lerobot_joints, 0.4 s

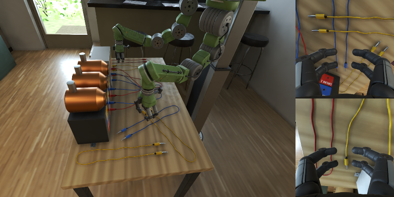R joints 11 11 34 61 131 134 18, 559 -287 44, 3 1 -100, -21 98 0, 33, tips 18 -25 131, 18 24 131, -18 25 131, -18 -25 131. L joints 31 -20 73 59 121 147 29, 420 401 99, 0 0 -100, -49 87 0, 34, tips 18 25 131, 18 -25 131, -18 -25 130, -18 25 131. Torso joints 713. Base. Camera 515 921 672, -14 -74 -66, -99 13 6
{"right_j1.pos": 11.0, "right_j2.pos": 11.0, "right_j3.pos": 34.5, "right_j4.pos": 61.4, "right_j5.pos": 131.4, "right_j6.pos": 133.5, "right_j7.pos": 17.9, "right_grip.pos": 26, "right_thumb_x.pos": 18.2, "right_thumb_y.pos": -24.6, "right_thumb_z.pos": 130.8, "right_index_x.pos": 18.4, "right_index_y.pos": 24.5, "right_index_z.pos": 130.6, "right_middle_x.pos": -18.4, "right_middle_y.pos": 24.7, "right_middle_z.pos": 130.7, "right_ring_x.pos": -18.4, "right_ring_y.pos": -24.8, "right_ring_z.pos": 130.8, "left_j1.pos": 31.0, "left_j2.pos": -20.1, "left_j3.pos": 73.1, "left_j4.pos": 59.2, "left_j5.pos": 120.6, "left_j6.pos": 147.0, "left_j7.pos": 28.7, "left_grip.pos": 27, "left_thumb_x.pos": 18.2, "left_thumb_y.pos": 24.5, "left_thumb_z.pos": 131.0, "left_index_x.pos": 18.4, "left_index_y.pos": -25.0, "left_index_z.pos": 130.6, "left_middle_x.pos": -18.4, "left_middle_y.pos": -24.7, "left_middle_z.pos": 130.4, "left_ring_x.pos": -18.4, "left_ring_y.pos": 24.6, "left_ring_z.pos": 130.7, "t1.pos": 713.2, "forward.pos": 0.0, "left.pos": 0.0, "turn_left.pos": 0.0}

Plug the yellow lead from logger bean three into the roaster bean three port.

{"right_j1.pos": 9.5, "right_j2.pos": 14.4, "right_j3.pos": 30.6, "right_j4.pos": 59.7, "right_j5.pos": 134.4, "right_j6.pos": 129.0, "right_j7.pos": 22.3, "right_grip.pos": 26, "right_thumb_x.pos": 18.1, "right_thumb_y.pos": -24.8, "right_thumb_z.pos": 131.2, "right_index_x.pos": 18.4, "right_index_y.pos": 24.2, "right_index_z.pos": 130.5, "right_middle_x.pos": -18.4, "right_middle_y.pos": 24.7, "right_middle_z.pos": 130.8, "right_ring_x.pos": -18.4, "right_ring_y.pos": -25.1, "right_ring_z.pos": 130.9, "left_j1.pos": 31.1, "left_j2.pos": -20.2, "left_j3.pos": 73.3, "left_j4.pos": 59.3, "left_j5.pos": 120.6, "left_j6.pos": 147.1, "left_j7.pos": 28.7, "left_grip.pos": 26, "left_thumb_x.pos": 18.3, "left_thumb_y.pos": 24.4, "left_thumb_z.pos": 131.0, "left_index_x.pos": 18.4, "left_index_y.pos": -25.6, "left_index_z.pos": 131.0, "left_middle_x.pos": -18.4, "left_middle_y.pos": -24.8, "left_middle_z.pos": 130.4, "left_ring_x.pos": -18.4, "left_ring_y.pos": 24.4, "left_ring_z.pos": 130.7, "t1.pos": 713.3, "forward.pos": 0.1, "left.pos": 0.0, "turn_left.pos": 0.0}
